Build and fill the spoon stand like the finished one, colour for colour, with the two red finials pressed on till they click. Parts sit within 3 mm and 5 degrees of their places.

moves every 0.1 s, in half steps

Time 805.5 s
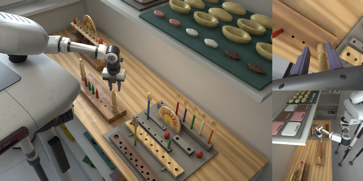C544 R475738496500600501599500487033e383666495

R601502431
R594502422498500499500
R587502414
R582502410
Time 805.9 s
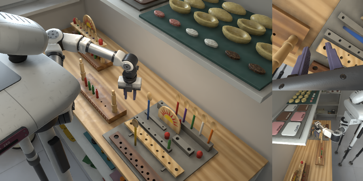C544 R495739479500600500599500487033e406665502

R578506408
R579508406e618490500
R581510407
R578512408
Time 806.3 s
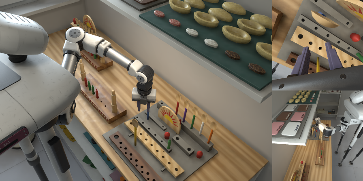C544 R512741460500600500599500487033e431663503

R578514408
R578514408
R578516408
R575516411
